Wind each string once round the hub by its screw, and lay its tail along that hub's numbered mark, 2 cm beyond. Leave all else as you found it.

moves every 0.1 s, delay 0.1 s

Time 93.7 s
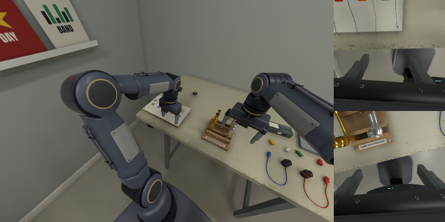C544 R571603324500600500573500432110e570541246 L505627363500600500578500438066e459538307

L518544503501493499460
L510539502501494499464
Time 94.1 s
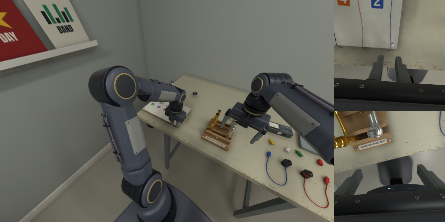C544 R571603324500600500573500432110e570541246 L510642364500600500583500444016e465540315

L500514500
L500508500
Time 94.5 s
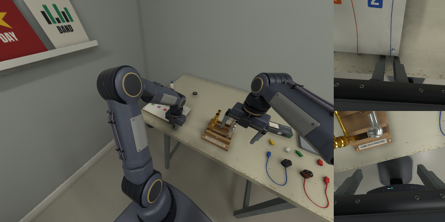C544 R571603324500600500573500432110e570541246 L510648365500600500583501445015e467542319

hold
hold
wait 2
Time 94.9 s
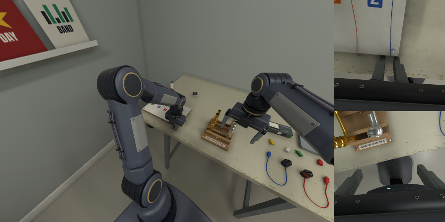C544 R571603324500600500573500432110e570541246 L510648365500600500583501445015e467541319

L500499498
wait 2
L500498498500500500497
L500499498500500500496
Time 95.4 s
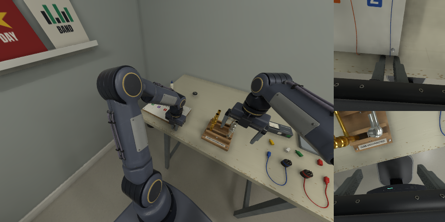C544 R571603324500600500573500432110e570541246 L510648364500600500583501445015e467541319

L500499499
L500499499500500500497
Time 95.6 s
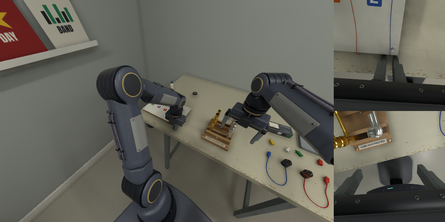C544 R571603324500600500573500432110e570541246 L510648364500600500583500445011e467541319

L500499499
L500499499500500500497
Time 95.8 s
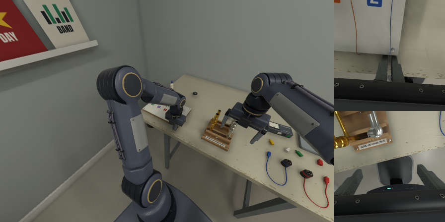C544 R571603324500600500573500432110e570541246 L510648364500600500583500445006e467541319

hold
hold
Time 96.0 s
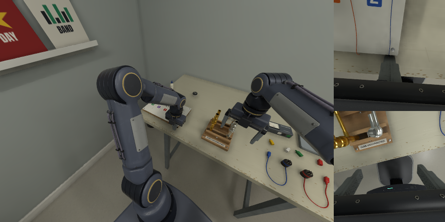C544 R571603324500600500573500432110e570541246 L510648364500600500583500445000e467541319

hold
L500493499
L501483499
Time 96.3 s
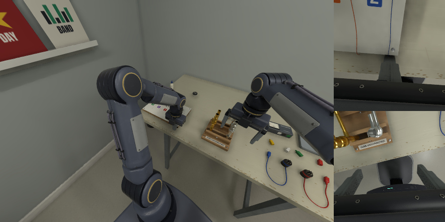C544 R571603324500600500573500432110e570541246 L510647364500600500583500445000e467541318

L503481507500500499500
L507488519
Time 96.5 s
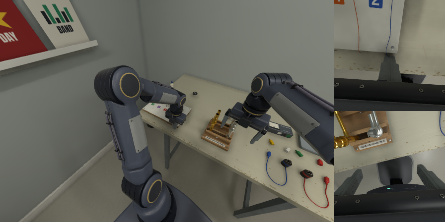C544 R571603324500600500573500432110e570541246 L510644365500600500583500445000e466541317

L508497534
R500500499 L508500547
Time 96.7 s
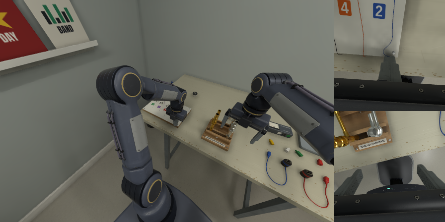C544 R571603324500600500573500432110e570541246 L512642370501600500583499445000e467541319

L506500553
L506499556
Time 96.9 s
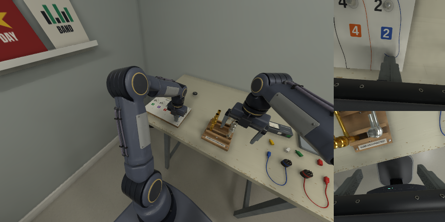C544 R571603324500600500573500432110e570541246 L513642383500600499583499445000e472546328

L508499549
L510499540
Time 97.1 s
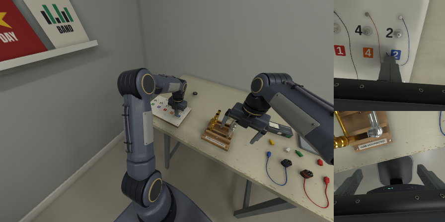C544 R571603324500600500573500432110e570541246 L514642392500600499583499445000e474548331

L515499529
L519499522
